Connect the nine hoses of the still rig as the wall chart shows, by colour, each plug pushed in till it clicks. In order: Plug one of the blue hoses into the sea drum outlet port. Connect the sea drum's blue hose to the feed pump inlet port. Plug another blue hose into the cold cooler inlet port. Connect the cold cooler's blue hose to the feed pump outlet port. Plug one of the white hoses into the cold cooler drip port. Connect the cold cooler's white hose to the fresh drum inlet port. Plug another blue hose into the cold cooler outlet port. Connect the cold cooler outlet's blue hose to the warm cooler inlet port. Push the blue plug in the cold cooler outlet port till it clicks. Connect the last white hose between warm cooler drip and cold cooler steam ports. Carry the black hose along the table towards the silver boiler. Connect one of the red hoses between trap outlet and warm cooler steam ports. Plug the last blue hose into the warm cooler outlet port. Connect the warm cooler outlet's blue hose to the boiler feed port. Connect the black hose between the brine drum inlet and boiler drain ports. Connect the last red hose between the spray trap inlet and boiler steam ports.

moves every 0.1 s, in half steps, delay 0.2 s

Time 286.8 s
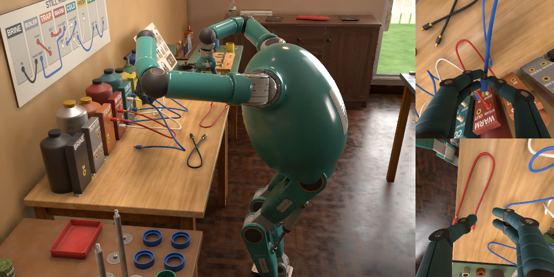C526 R496663717495600505401495487027t500477645i512521647m488521647e546605772 L441645636494600501432496426007t500513644i512491647m488487647e460605563

L487494600503462499500e499476598
L481518598502462501500e500504596
L471546582502462501500e500518587
L463568562503464499500
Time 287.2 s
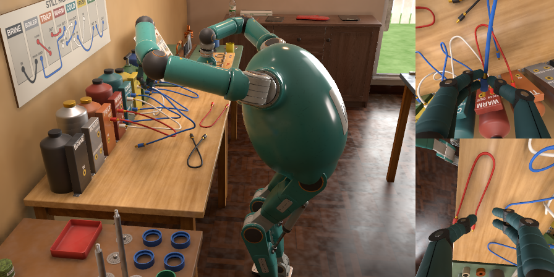C526 R496663717495600505401495487027t500477645i512521647m488521647e546605772 L438640659495600500460498408007t500513644i512491647m488487647e459597589

L457584537503470499500
L456586521504476502500
L459576511504482502500
L463554507502490501500
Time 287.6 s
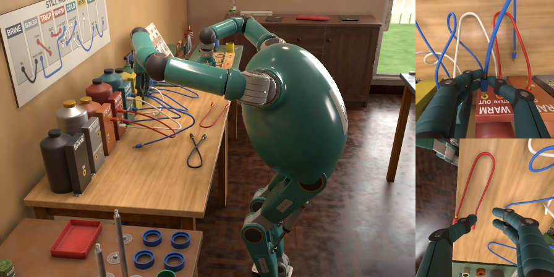C526 R496663717495600505401495487027t500477645i512521647m488521647e546605772 L429657669496600500483499402007t500513644i512491646m488487647e459606600

L473534505502496501500
L481520502
L488510501
L495506502
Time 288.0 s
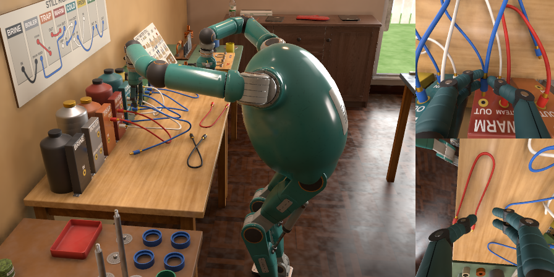C526 R496663717495600505401495487027t500477645i512521647m488521647e547605772 L423665670496600500487500401007t500513644i512491646m488487647e459611603

hold
L500500500
L500498500500498500500
hold
